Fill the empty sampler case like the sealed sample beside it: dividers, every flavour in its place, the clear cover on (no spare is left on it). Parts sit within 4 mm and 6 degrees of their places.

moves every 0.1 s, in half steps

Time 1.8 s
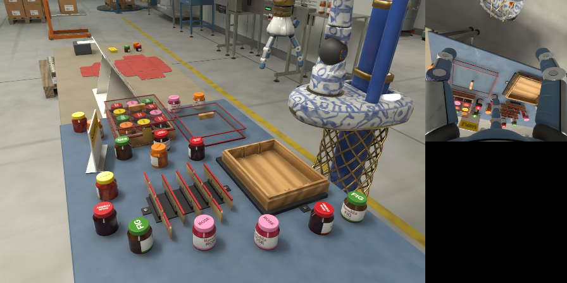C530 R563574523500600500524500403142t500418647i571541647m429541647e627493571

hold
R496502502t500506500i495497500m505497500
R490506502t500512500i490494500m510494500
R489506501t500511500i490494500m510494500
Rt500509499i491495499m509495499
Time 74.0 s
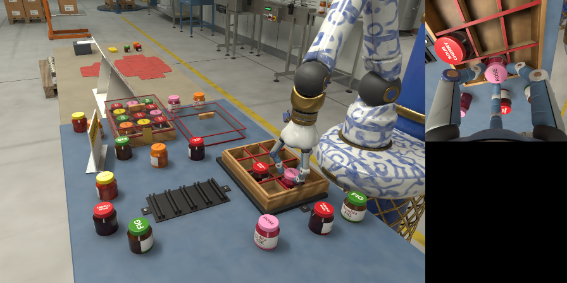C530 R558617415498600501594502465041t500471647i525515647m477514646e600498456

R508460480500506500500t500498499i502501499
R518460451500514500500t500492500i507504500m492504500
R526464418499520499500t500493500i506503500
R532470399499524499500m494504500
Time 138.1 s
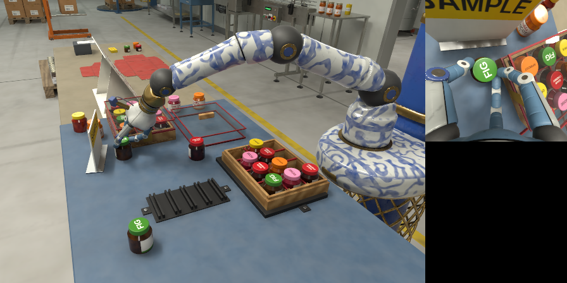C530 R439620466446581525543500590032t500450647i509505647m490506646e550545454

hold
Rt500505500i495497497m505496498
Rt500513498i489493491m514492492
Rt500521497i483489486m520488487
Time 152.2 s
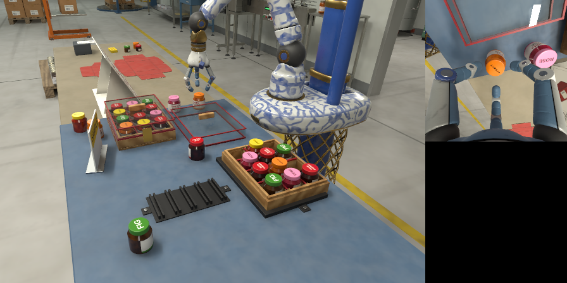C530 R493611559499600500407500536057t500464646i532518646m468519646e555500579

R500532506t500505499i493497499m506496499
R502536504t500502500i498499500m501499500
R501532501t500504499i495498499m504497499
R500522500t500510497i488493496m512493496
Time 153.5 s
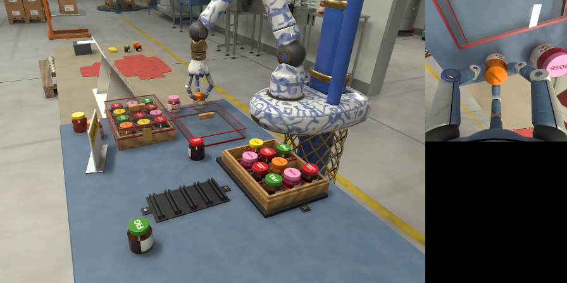C530 R493620560500600500407500536044t500471647i526515647m474515646e550503582

Rt500505500i496498500m504498500
Rt500500499i495497500m504498500
Rt500501500i499499500m501499500
Rt500507498i492495497m508495497
Rt500514495i485492493m514492493
Rt500518493i481490490m519489490
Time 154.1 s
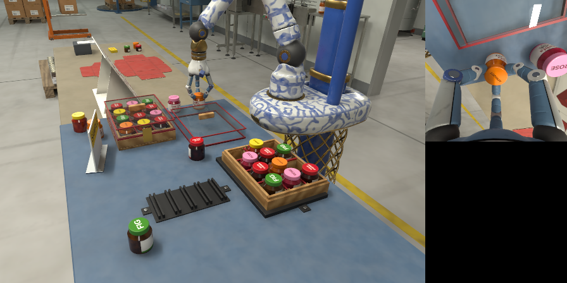C530 R493620560500600500407500536037t500474646i523513646m476514646e550503582

R500494500t500516493
R501468499i482489491
R505442491500494500500m518489492
R522428464500472500500e554474473
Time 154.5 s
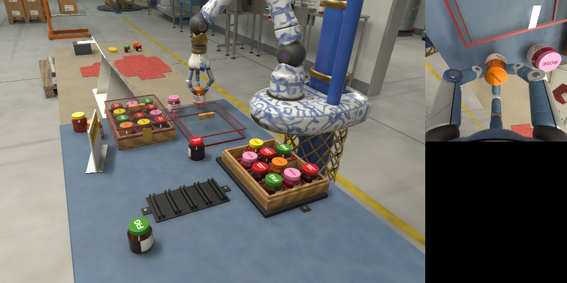C530 R494612558499600500405499532037t500474646i522513646m477514646e555500579

R539428433500448500500
R554444411501430499500
R562466399500420497500
R565482394499416499500
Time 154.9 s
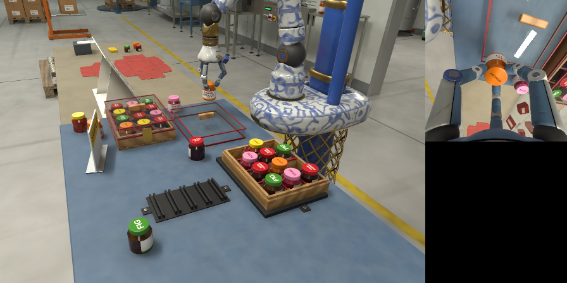C530 R506601539499600500402499480037t500474646i522513646m477514646e567495569

R566490395499416499500e531492460
R566494392499414499500e517496475
R565496394499414499500
R566496392499414499500t500515494m518488491
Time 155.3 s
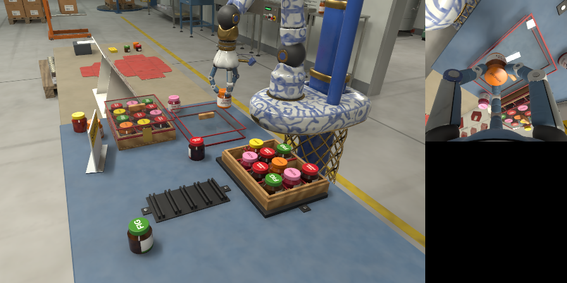C530 R520600517499600501432500426037t500474646i522513646m477514646e573494561

R567496391499414499500
R563494392499414499500
R563496390499414499500
R564496391499414499500
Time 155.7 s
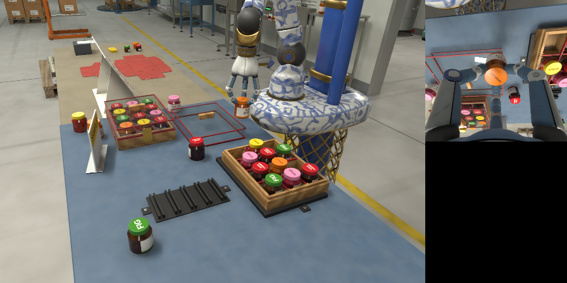C530 R532599497499600500482500402037t500474646i522513646m477514646e561496561

R566496392500416497500e409534457
R564496391499416499500e414542440
R563500392499416499500
R562504402499422499500
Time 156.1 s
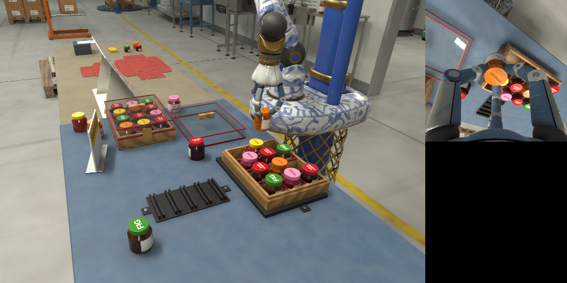C530 R548599471500600501550501413037t500474646i522513646m477514646e544505548

R551510417499436499500
R532524450497462500500
R511534483497486500500
R501528499
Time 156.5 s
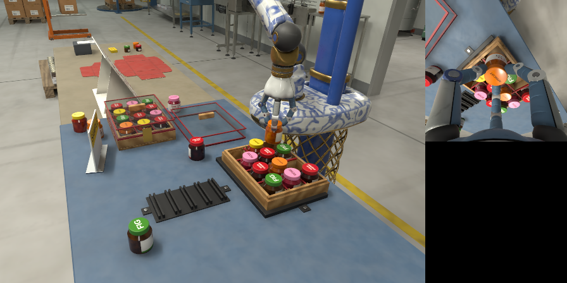C530 R554605462500600500569500428037t500474646i522513646m477514646e538511536

R499516501
R501506501500500500500
hold
Rm517487491
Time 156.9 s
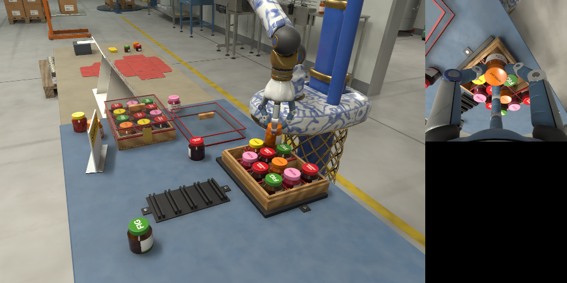C530 R554606462500600500569500428037t500474646i522513646m477514646e537512535

hold
hold
R500508500499500501500
R501520501
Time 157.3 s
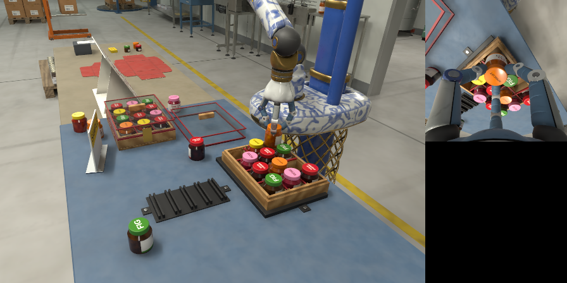C530 R554607462500600500569500428037t500474646i522513646m476513646e537512535

R501530501499500501500
R500536503
R500534500
R500530500e487514488
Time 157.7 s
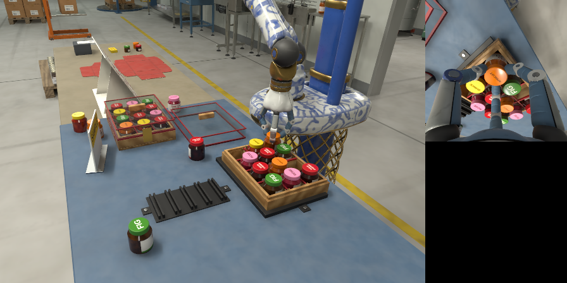C530 R554614462499600499569500428037t500474646i522513646m476513646e536514532

R500520500
R500510500
hold
R501500501
hold
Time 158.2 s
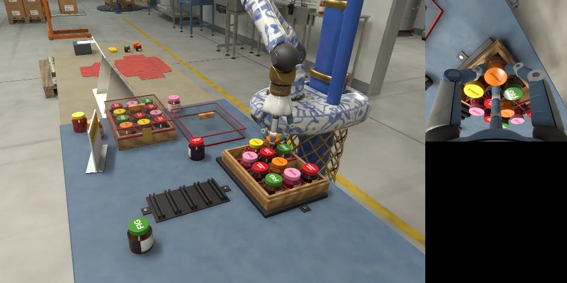C530 R554618462499600499569500428037t500474646i522513646m476513646e535516531

hold
R500498500t500511496i487492494m514491494
R500496500t500504499i495497499m505497499
R500492500t500499500i501500500m499500500
R500484500t500499500i501501500m499501500
R499464501500502500500t500499499i501501499m499501499
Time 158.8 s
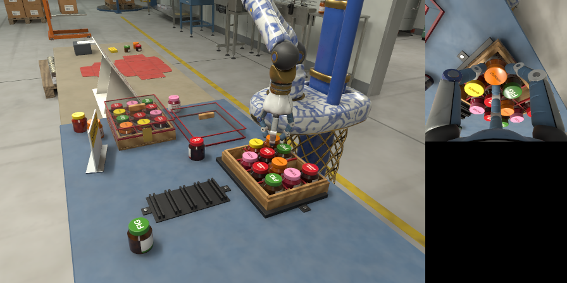C530 R554616462499600499569500428041t500472647i524514647m474514647e535515532

R492442503500506500500t500498499i502501499m498501499
R462430512504520496500t500494500i506503500m495503500
R427428520507540490500t500492501i508504501m494504501
R401448529508554488500e482500543
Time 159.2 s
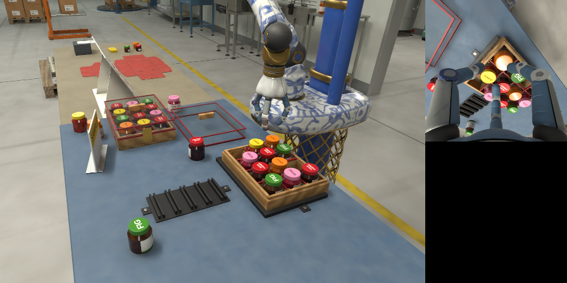C530 R546602464502600501557500418050t500467646i528516646m471517646e537511539

R387468532508564485500t500496500
R380488537506568484500i502501500
R379496538505568483500
R380500537502568483500m499500500
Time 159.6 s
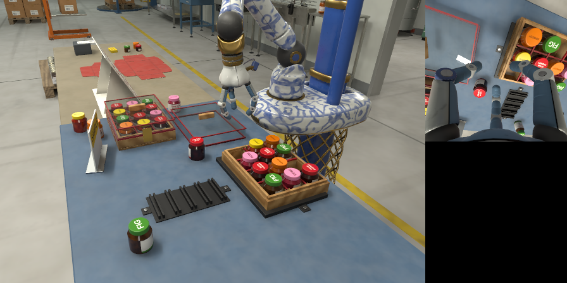C530 R522598472515599501512499401057t500463646i532518647m469518647e530514547

R380500537499568483500
R381500538498566485500e460534532
R381502538495566485500
R380502537492568485500
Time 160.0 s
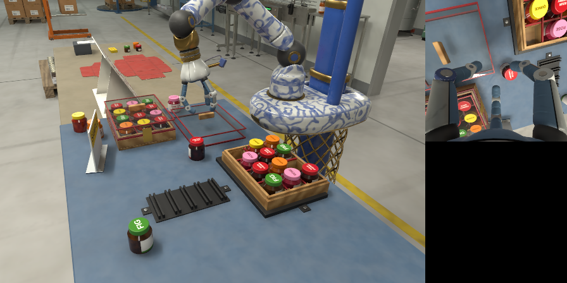C530 R499598478525596491469500405058t500463646i532518647m468518647e522521553

R383500539491568486500
R383500539490568488500
R381502538488568489500
R383502536487566491500
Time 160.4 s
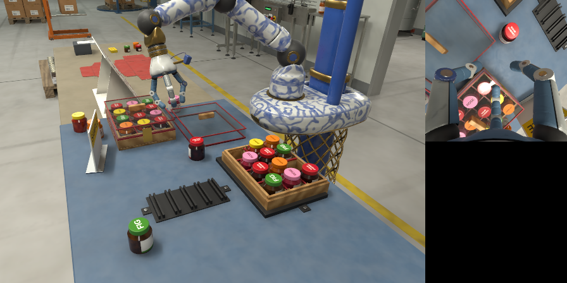C530 R471598486526591469422500437058t500463646i532518647m468518647e515529559

R384502538484568494500
R387502538484568496500
R384500538483568498500e482534529
R385500534482566499500
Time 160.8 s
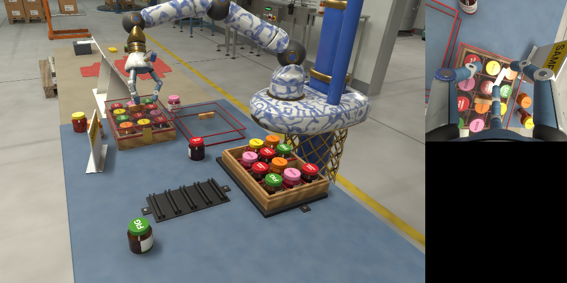C530 R445598494510586449402500482058t500463646i532518647m468518647e511537564

R384500535482568502500
R388500533483568504500
R387500532483568506500
R387502532483568509500
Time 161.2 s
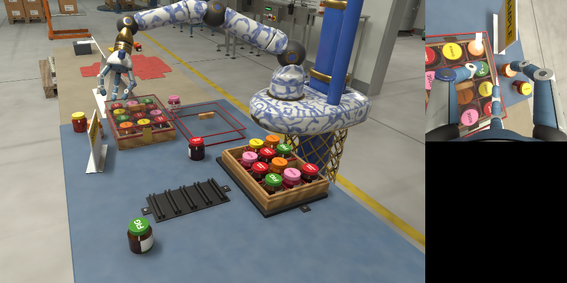C530 R420598501481578441405501531058t500463646i532518647m468518647e508542566

R387502532484568512500
R388506531485568513500
R391512528489566515500
R406528520492556515500
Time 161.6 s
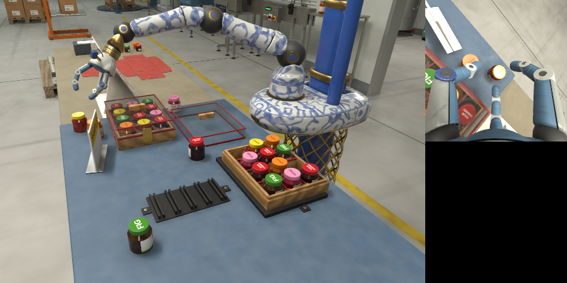C530 R395600509449570450431501572058t500463646i532518647m468518647e505548561

R426544513494546513500
R455550508498528509500
R484546499
R500530497
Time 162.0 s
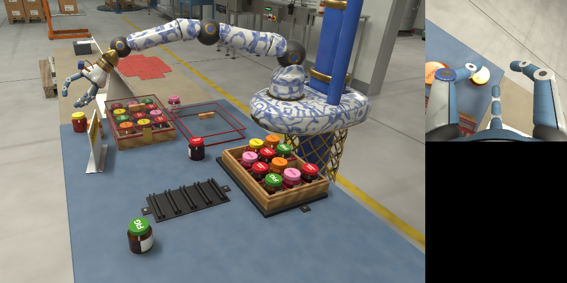C530 R384609512436566461448500586058t500463646i532518647m468518647e503557556

R503516497
R500506497499500501500
hold
hold
